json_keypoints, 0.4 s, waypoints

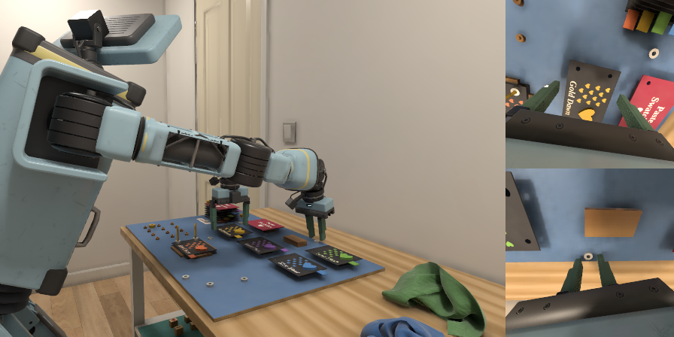R 711 -140 34, 22 6 -97, -25 97 0, 28. L 522 75 44, 0 1 -100, 100 0 0, 107. Base. Camera -22 -947 358, 52 85 -11, 85 -52 1
{"right": {"points": [685.3, -146.8, 150.8, 717.2, -163.1, 33.7, 705.2, -116.6, 33.9]}, "left": {"points": [522.3, 73.9, 163.8, 585.5, 74.9, 43.7, 459.0, 75.1, 43.9]}, "base": [0.0, 0.0, 0.000]}

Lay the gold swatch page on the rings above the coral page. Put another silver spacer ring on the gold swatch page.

{"right": {"points": [685.5, -148.4, 141.0, 716.7, -160.2, 23.9, 706.5, -120.6, 24.3]}, "left": {"points": [522.3, 71.5, 151.9, 580.0, 72.4, 31.9, 464.5, 72.6, 32.0]}}
